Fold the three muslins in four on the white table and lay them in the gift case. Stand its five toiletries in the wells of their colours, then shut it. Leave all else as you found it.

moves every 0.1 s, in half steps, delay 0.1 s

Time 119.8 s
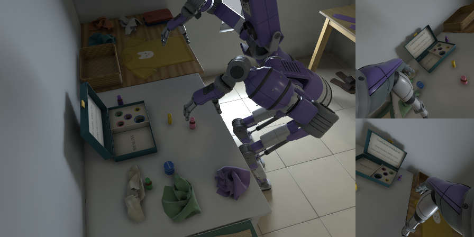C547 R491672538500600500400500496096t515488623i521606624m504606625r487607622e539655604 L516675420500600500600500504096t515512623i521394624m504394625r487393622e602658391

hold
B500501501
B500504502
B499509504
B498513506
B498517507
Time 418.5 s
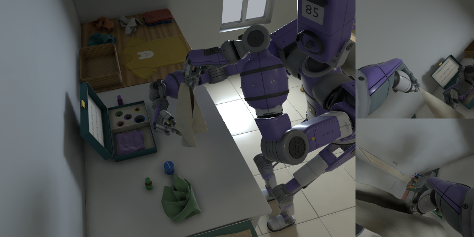C547 R491683408576506435435517426000t513541625i517551625m507545563r490543556e535684492 L504627404458591496591542494000t511456625i520450625m506455563r490457556e566648358

R497484541514506523500 L509512475505500496500
R498482537514504523500 L508512477506502494500
R502482534513504520500e501474546 L508514477506502494500
R503480533513504520500 L510514478506500494500
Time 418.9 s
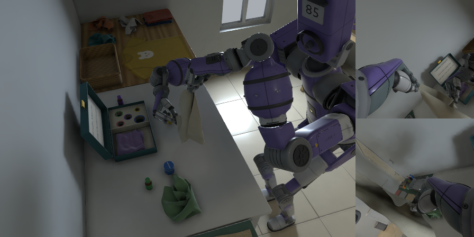C547 R491680416571525434430513430000t513541625i517551626m507545563r490543556e536681503 L505629399461592500592539495000t511456625i520450625m506455563r490457556e568651354

R503478533515506521500 L509514479506500494500
R503480528516506520500 L507516478509500494500
R504478527516506520500 L507518478510500492500
R507476526516508520500 L508520477509500489500
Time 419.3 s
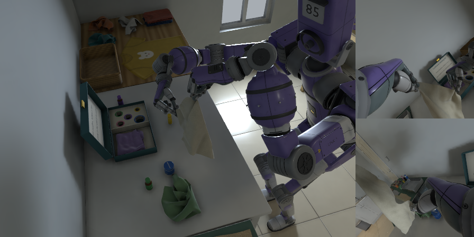C547 R491677423563543435425509434000t513541625i517551626m507545563r490543556e537675513 L508633394465594505594535497000t511456625i520450625m506455563r490457556e570655351

R507474526516508520500 L510520478509502489500e518508476
R508476524517506518500 L509520479510502492500e525502469
R509474523517506518500 L507522481510500492500
R510474518516506520500 L506524483511500490500
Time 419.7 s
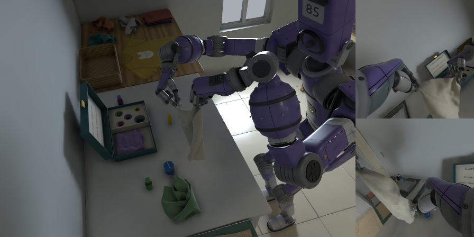C547 R492672429551559438420506440000t513541625i517551626m507545563r490543556e538669521 L510638389472595512596528499000t511456625i520450625m506455563r490457556e574657346

R511478516516506520500 L505524484511500490500
R511478516517508518500 L505524484511500490500
R511478512517508518500 L508526488508500491500
R512478510517508518500 L505526492508498491500
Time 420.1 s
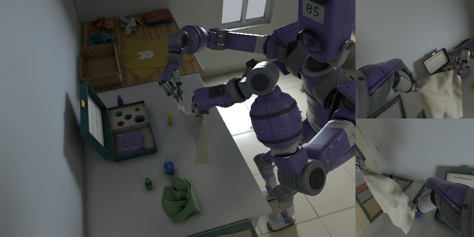C547 R494667433538573444417501445000t513541625i517551626m507545563r490543556e540663526 L511643387479596520598521501000t511456625i520450625m506455563r490457556e577661343

R512478510518508516500 L505528492510496492500
R513480509518510516500 L505530492509496494500
R513480506518510516500 L504530493509496494500
R513480506519508515500 L503532495509496494500
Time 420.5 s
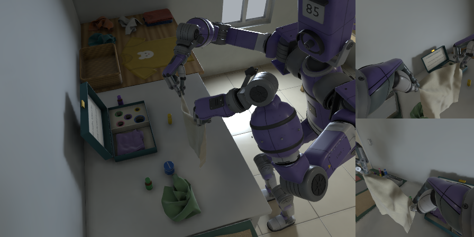C547 R497663435524584452413497451000t513541625i517551626m507545563r490543556e541658529 L513649385483595526599516504000t511456625i520450625m506455563r490457556e579666342

R513480506518508516500 L503536495508496491500
R515482503518510516500 L505536496508496491500
R515486503517510514500 L504532498509496494500
R509490501511506509500 L503520499
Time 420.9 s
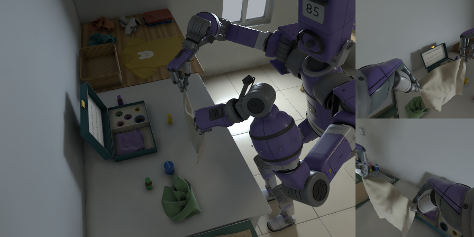C547 R499659437510592463410492456000t513541625i517551625m507545563r490543556e541652528 L514657384488594532599510508000t511456625i520450625m506455563r490457556e581671341

hold
L499500502
hold
hold
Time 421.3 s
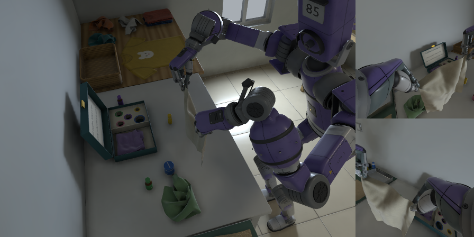C547 R500658437507594465410491458000t513541625i517551625m507545563r490543556e541650528 L514659384488594533599509509000t511456625i520450625m506455563r490457556e582673340

hold
hold
hold
hold
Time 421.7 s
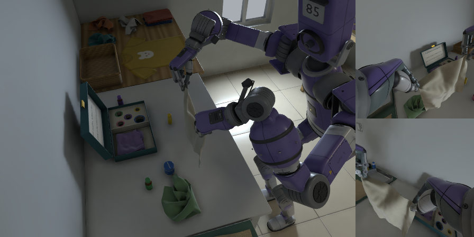C547 R500658437507594465410491458000t513541625i517551625m507545563r490543556e541650528 L514659384488594533599509509000t511456625i520450625m506455563r490457556e582673340

hold
hold
hold
hold
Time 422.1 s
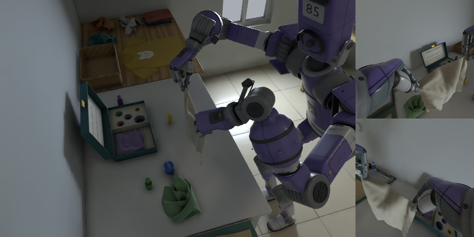C547 R500659437507594465410491458000t513541625i517551625m507545563r490543556e541650528 L514659384488594533599509509000t511456625i520450625m506455563r490457556e582673340

hold
hold
hold
hold
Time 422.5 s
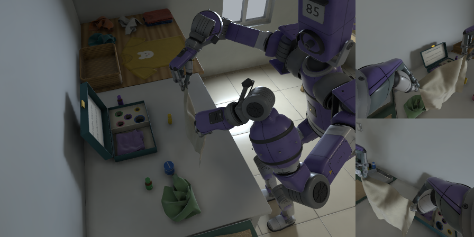C547 R500659437507594465410491458000t513541625i517551625m507545563r490543556e541650528 L514659384488594533599509509000t511456625i520450625m506455563r490457556e582673340

hold
R497512501501500498500 L498512499501500498500
R494526501502500497500e503504507 L497526498500500496500
R493530503502500497500 L494530498500500496500
R495528504502500497500 L494530498500500496500
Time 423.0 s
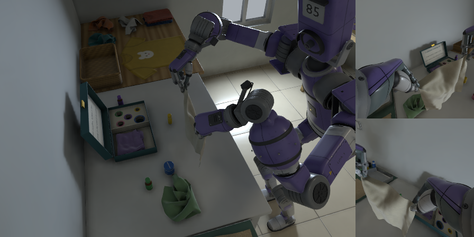C547 R499661437508594466410493457000t513541625i517551626m507545563r490543556e541651528 L514661384490594533599507509000t511456625i520450625m506455563r490457556e582675340

R495528504500500496500 L494528498500500496500
R493530503502500494500 L495530497500500496500
R492530505 L497530498500500496500
R493530503502500497500 L496530500500500496500
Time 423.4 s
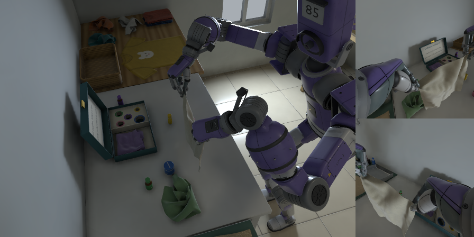C547 R498668438512594467410496457000t513541625i517551626m507545563r490543556e541653529 L513668384493594534600504509000t511456625i520450625m506455563r490457556e583678340

R493528503502500497500 L494530498500500496500
R494526501502500497500 L494528498500500496500
R496518502 L497516498
R499508502501500498500 L500506500
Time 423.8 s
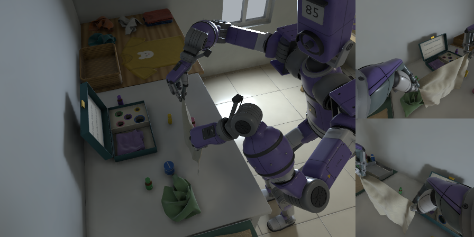C547 R497674438514594469410499457000t513541625i517551626m507545563r490543556e541656529 L512674384496594534600501509000t511456625i520450625m506455563r490457556e584681341

hold
hold
hold
hold
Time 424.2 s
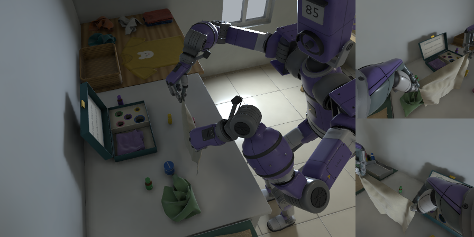C547 R496675439515594469410500457000t513541625i517551626m507545563r490543556e541656529 L512675384497594534600500509000t511456625i520450625m506455563r490457556e585681341

R500498500
hold
hold
hold
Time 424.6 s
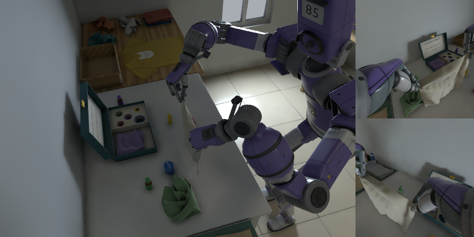C547 R496675439515594469410500457000t513541625i517551626m507545563r490543556e541656529 L512675384497594534600500509000t511456625i520450625m506455563r490457556e585681341

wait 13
R488504497 L488502497
R476508494 L477506492
R477510492 L476510494
R483512494 L483512496
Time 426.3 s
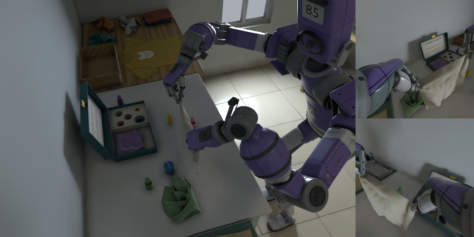C547 R493676438515594469410500457000t513541625i517551626m507545563r490543556e540656527 L508676383497594534600500509000t511456625i520450625m506455563r490457556e584681341

R491514499 L492514497
R500516500 L498518499
R504520500 L503520502
R508522503 L508522503e514508493
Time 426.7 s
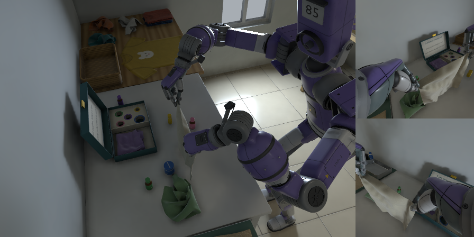C547 R492679437515594469410500457000t513541625i517551626m507545563r490543556e540658526 L507679382497594534600500509000t511456625i520450625m506455563r490457556e584682342

R512524503 L512526503
R517524504 L515524503
R518526505 L518524505499500497500
R520524506501500498500 L520522506
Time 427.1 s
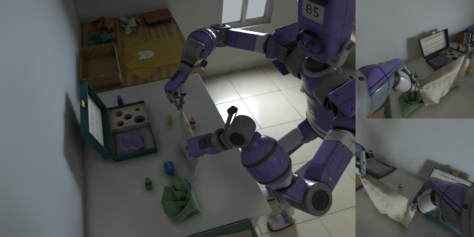C547 R495684438515594469410500457000t513541625i517551626m507545563r490543555e541660529 L510685383497594534600500509000t511456625i520450625m506455563r490457556e588685340

R522522507502500497500 L523522508499500497500
R526520507 L526520507502500497500
R529522507501500498500 L529522507
R529522507500500496500e513500520 L529522507499500497500
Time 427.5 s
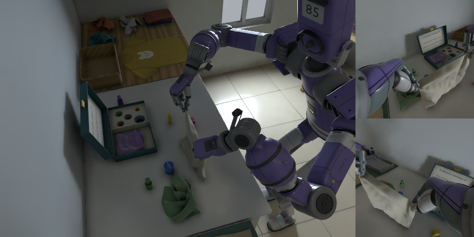C547 R500689440516594470410502457000t513541625i517551626m507545563r490543556e543662532 L515689385499594535600498509000t511456625i520450625m506455563r490457556e591689339

R528522508 L529524507500500496500
R528522508502500497500 L528524508500500496500
R528526508503500495500 L528524508500500496500
R528524508 L528524508500500496500
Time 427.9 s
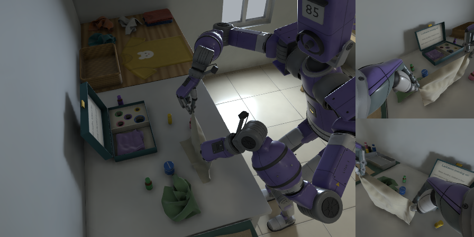C547 R506694441518594471410504457000t513541625i517551626m507545563r490543556e546663535 L522695386501594535599496509000t511456625i520450625m506455563r490457556e596692338

R529524507502500497500 L529524507502500494500
R529524507502500494500 L529524507500500493500
R529526507502498494500 L528526508
R526526507503500495500 L526526507500500496500
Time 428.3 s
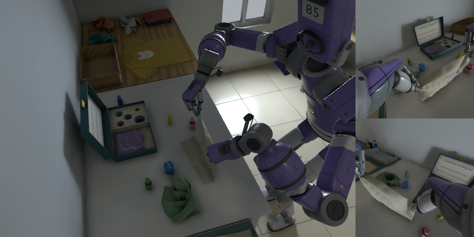C547 R513700443522594472410508457000t513541625i517551626m507545563r490543556e548664538 L528700388504594535599492510000t511456625i520450625m506455563r490457556e601695337

R526526507503500495500 L526526507502500494500
R526526507 L526526507502502494500
R524524506502500497500 L524526506500500496500
R524526506502500494500 L524524506499500494500
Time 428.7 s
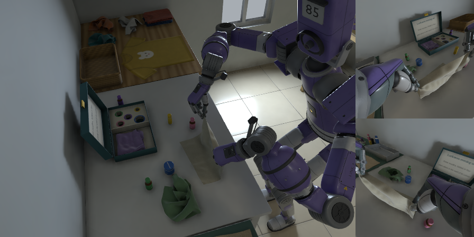C547 R519706445524593474410511457000t513541625i517551626m507545563r490543556e550666540 L534706390508593535599488509000t511456625i520450625m506455563r490457556e605697336

R524526506502500494500 L523524505499500494500
R522524507503500495500 L522524507500500496500
R522524507503500495500 L522524507502500494500
R520522506502500497500 L520522506
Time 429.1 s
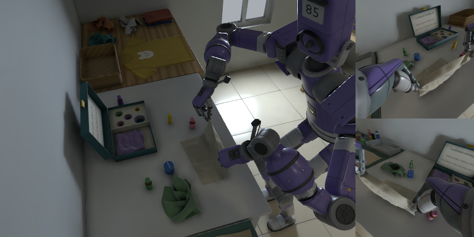C547 R524711446528593476411516458000t513541625i517551626m507545563r490543556e552668542 L539711391511593535598485509000t511456625i520450625m506455563r490457556e609699335

R512514503 L512516503499500497500
R504504500501500498500
hold
hold
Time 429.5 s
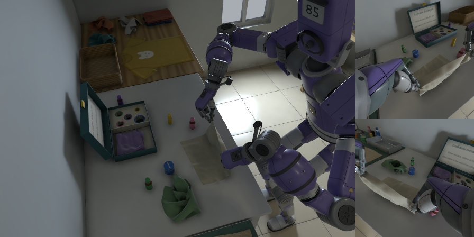C547 R527714447529593476411518458000t513541625i517551626m507545563r490543556e553669543 L542714392513593535598483509000t511456625i520450625m506455563r490457556e612700335

hold
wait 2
R489502498 L502508501501500498500
R480504494501500498500 L505516503
R477506492500500496500 L503520502500500496500
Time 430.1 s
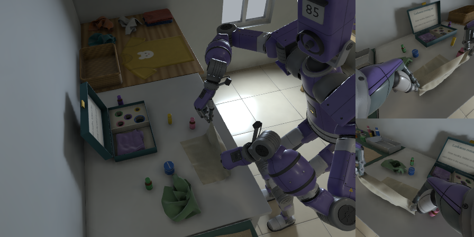C547 R525714447530593476411518458000t513541625i517551626m507545563r490543556e553669542 L542715392514592536598482509000t511456625i520450625m506455563r490457556e612700335

R475508491502500497500 L502520501
R474508493502500497500e485496483 L499518502500500496500
R476508494502500497500 L497514501
R473510494 L491512499499500497500
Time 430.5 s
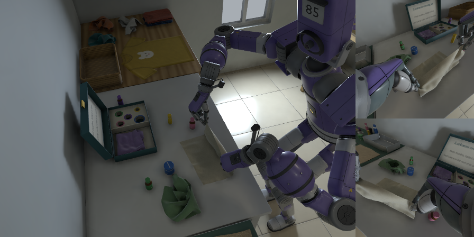C547 R519715445532592478412521458000t513541625i517551626m507545563r490543556e550669539 L542719393516592536597479509000t511456625i520450625m506455563r490457556e613702336

R471512493502500497500 L485512497500500496500
R471514493 L477512495500500496500
R471516493502500497500 L476510494500500496500
R473516494 L476510494
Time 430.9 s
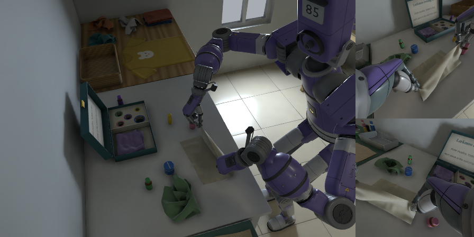C547 R513718443535591479412524458000t513541625i517551626m507545563r490543556e547670535 L538721392519591536597476509000t511456625i520450625m506455563r490457556e611702337

R474516493502500497500 L476514494499500497500
R476518494 L476514496500500496500
R476520494500502496500 L477514495500500496500
R476522494 L477516495499500497500
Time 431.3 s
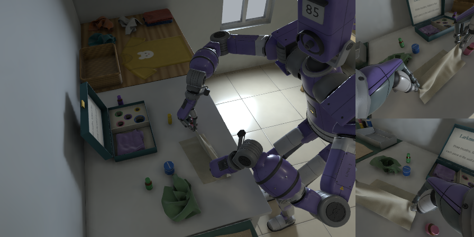C547 R508722442537591480413527459000t513541625i517551626m507545563r490543556e544672531 L533724391522590537596473509000t511456625i520450625m506455563r490457556e607703339

R476522494501500498500 L476518494499500497500
R477524495502500497500 L476518494499500497500
R480524494502500497500 L479518496499500497500
R482524495502500497500 L482520495499500497500
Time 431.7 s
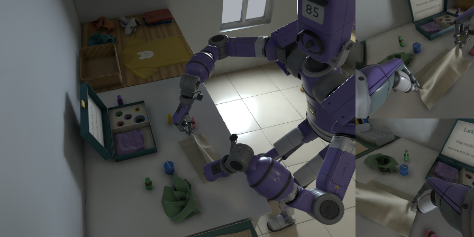C547 R503727441540590481414530459000t513541625i517551626m507545563r490543556e542674526 L528728389525590536595470509000t511456625i520450625m506455563r490457556e603703341

R483522496 L484520495499498497500
R485522497501500498500 L485520497501498498500
R485522497 L485520497501500498500
R485522497501500498500 L488520497499500497500
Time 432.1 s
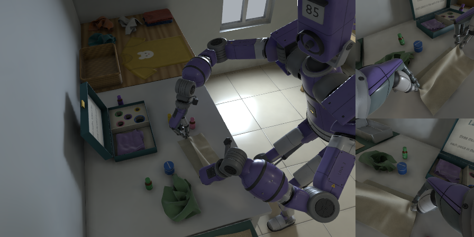C547 R499732440542589482414532459000t513541625i517551626m507545563r490543556e541676523 L525733389526589537594468509000t511456625i520450625m506455563r490457556e601704343

R488522497 L488518497499500497500
R491522496501500498500 L489520498
R491520499 L491518499501500498500
R496512500501500498500e495498492 L494512498
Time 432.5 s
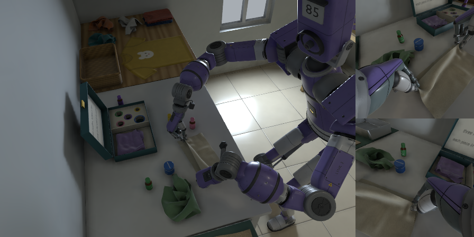C547 R497737439543589483415533459000t513541625i517551626m507545563r490543556e540678520 L522737388528589537594466509000t511456625i520450625m506455563r490457556e600705345

L498504499
hold
hold
hold
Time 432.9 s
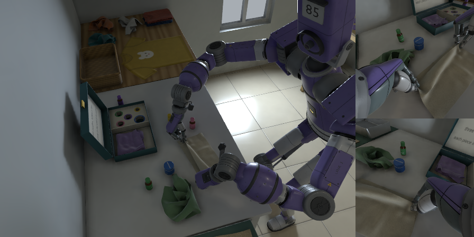C547 R496738439544588483415534460000t513541625i517551626m507545563r490543556e539678519 L522738388528588537594466509000t511455625i520450625m506455563r490457556e599705346

R497502501 L495500497
R496502500 L489500495
R496502500 L489502495
R496500500 L489502495
R496500500 L489502495
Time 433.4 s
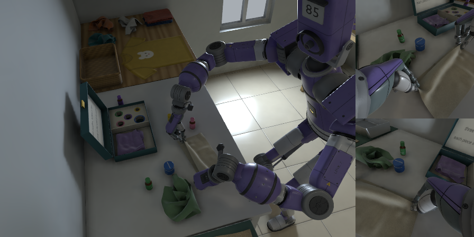C547 R496738439544588483415534460000t513541625i517551626m507545563r490543556e539678518 L520738387529588537594466509000t511456625i520450625m506455563r490457556e598705346

R496500502 L489502495
R497502501
hold
R500500500
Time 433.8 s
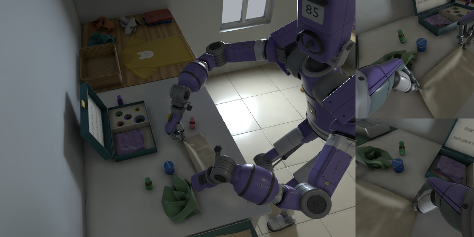C547 R495738439544588483415534460000t513541625i517551626m507545563r490543555e539678518 L518738386529588537594466509000t511456625i520450625m506455563r490457556e597704347

hold
Lt505487495
Rt503509496i502491496m500499502r500499502 Lt505494497i499509496m500500502r500501502
Rt502496499i499505499m500500506r500499505 Lt504507500i497495500m500500505r500502506
Rt501487500i498514500m500499510r500500507 Lt504516500i496484500m500502508r500501507
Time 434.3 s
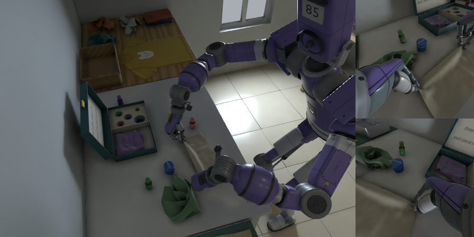C547 R495738439544588483415534460000t514541624i517552626m507544564r490542557e539678518 L518738386528588537594466509000t510457624i519451625m506455564r490458557e597704347

Rt502485501i498515500m500499508r500500507 Lt505517500i496481500m500500506r500500507
Rt501489500i499511500r500499505 Lm500499504r500501505
Rt500496500i499504500m500500502r500498503 Lt501504500i499495500m500500502
Lm500500502
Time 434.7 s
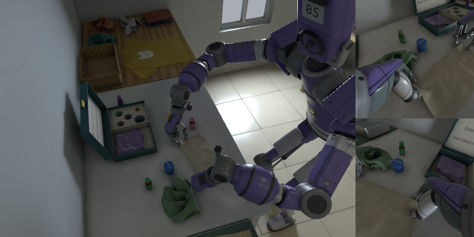C547 R495738439544588483415534460014t515527624i515567625m507543574r490541565e539678518 L518738386528588537594466509015t515474624i515433625m506455572r490460565e597704347

Li500501500
Ri500499500 Lm500500502
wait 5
L498498499
hold
hold
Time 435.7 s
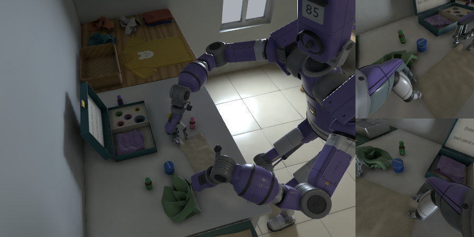C547 R495738439544588483415534460014t515527624i515567625m507543574r490540566e539678518 L518738386528588537594466509014t515473624i515433625m506456574r490460566e597704347

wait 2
R498498499
hold
R498496499 L498498499
R497492501 L497492498
R496486502 L497486498
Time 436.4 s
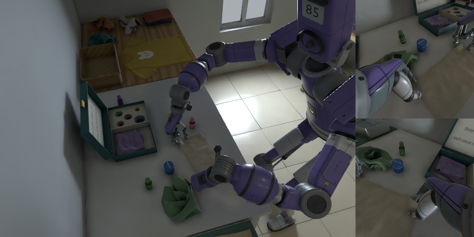C547 R494738439544588483415534460014t515527624i515567625m507543574r490540566e539678518 L518738386528588537594466509014t515473624i515433625m506456574r490460566e597704347

R495482504 L498482496
R496480502 L499480494
R498478499501494506500 L500476496497504505500
R501476498501486513500 L502474497493506510500
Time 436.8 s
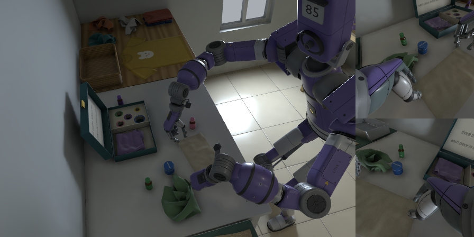C547 R494734440544588483415534460014t515527624i515567625m507543574r490540566e539677518 L517734385529588537594466509014t515473624i515433625m506456574r490460566e596703346

R507472497502480518500 L505472496492508512500
R512468496503476521500 L508468495493510515500
R515464495503476521500 L512464493492512516500
R513464494501478520500 L512466493492510516500
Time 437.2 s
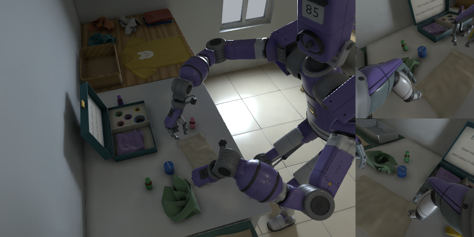C547 R495728439534594490418524448014t515527624i515567625m507543574r490540566e539674520 L518728384522593531597475505014t515473624i515433625m506456574r490460566e597701343

R509478497501486510500 L507480497495506508500
L503492499498502503500
R500500500500500500500
hold
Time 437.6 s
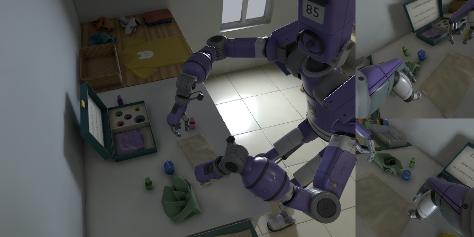C547 R496723439526596494422517440014t515527624i515567625m507543574r490540566e540672522 L519724383516595526599483501014t515473624i515433625m506456574r490460566e600700341

hold
R507498493502486504500t500498500i500502500 L501490491500506504500
R513496487503474509500t500492500i500508500 L502478482498514511500
R518496483502470511500t500490500i500510500e497492498 L502474478497516512500
